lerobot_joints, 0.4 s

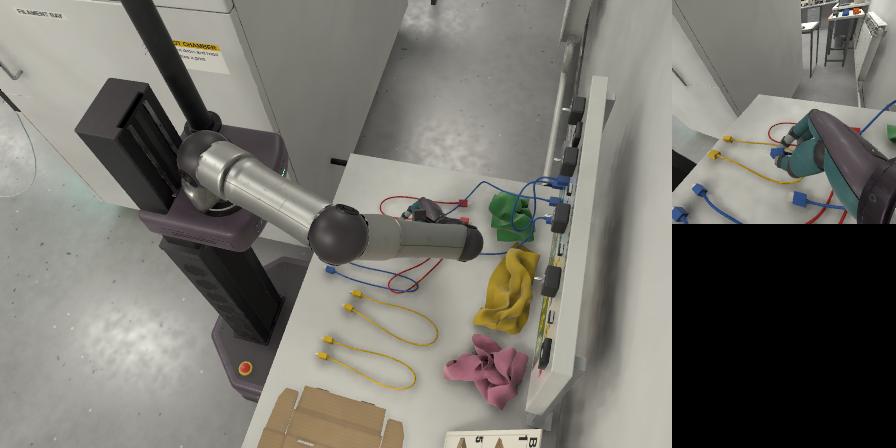R joints 21 83 41 76 -6 70 -72, 414 138 80, -69 -7 -72, -8 100 -2, 0, tips 12 35 125, 17 55 126, 7 45 63, -10 43 56, -22 42 51. Torso joints 807. Base. Camera 635 -531 1276, -27 45 -85, 94 30 -14
{"j1.pos": 21.2, "j2.pos": 82.8, "j3.pos": 40.9, "j4.pos": 75.7, "j5.pos": -6.0, "j6.pos": 70.1, "j7.pos": -72.0, "grip.pos": 0, "thumb_x.pos": 12.1, "thumb_y.pos": 34.8, "thumb_z.pos": 124.8, "index_x.pos": 16.7, "index_y.pos": 55.0, "index_z.pos": 126.2, "middle_x.pos": 6.6, "middle_y.pos": 45.0, "middle_z.pos": 62.6, "ring_x.pos": -10.4, "ring_y.pos": 42.7, "ring_z.pos": 55.7, "little_x.pos": -22.1, "little_y.pos": 42.2, "little_z.pos": 50.7, "t1.pos": 807.0, "forward.pos": 0.0, "left.pos": 0.0, "turn_left.pos": 0.0}

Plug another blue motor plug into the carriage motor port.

{"j1.pos": 32.8, "j2.pos": 72.0, "j3.pos": 42.4, "j4.pos": 92.2, "j5.pos": 5.9, "j6.pos": 52.1, "j7.pos": -57.8, "grip.pos": 0, "thumb_x.pos": 17.7, "thumb_y.pos": 61.8, "thumb_z.pos": 114.5, "index_x.pos": 21.0, "index_y.pos": 29.3, "index_z.pos": 114.3, "middle_x.pos": 6.6, "middle_y.pos": 45.0, "middle_z.pos": 62.5, "ring_x.pos": -10.7, "ring_y.pos": 42.9, "ring_z.pos": 55.5, "little_x.pos": -21.7, "little_y.pos": 42.2, "little_z.pos": 50.5, "t1.pos": 807.0, "forward.pos": 0.0, "left.pos": 0.0, "turn_left.pos": 0.0}
